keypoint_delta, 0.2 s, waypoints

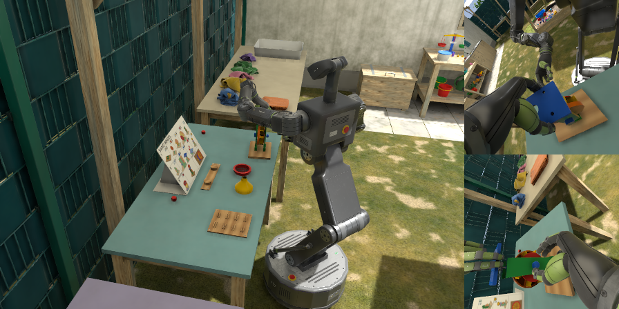R 319 1136 2150, -99 0 12, 10 50 86, 33, tips 15 23 124, 24 71 126, 7 71 125, -10 40 66, -22 39 59. L 204 1054 2179, -2 100 -3, -99 -1 12, 78, tips 15 -2 125, 23 -96 126, 7 -95 125, -10 -43 56, -22 -42 50. Base. Camera 1282, 1 52 86, 100 -2 0

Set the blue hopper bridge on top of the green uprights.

R500500500501502504500498496t500500500i500500500m500500500r500500500l500500500 L501505500514500499485500502t500476499i499512501m499512500r500500500l501501500 B500500500
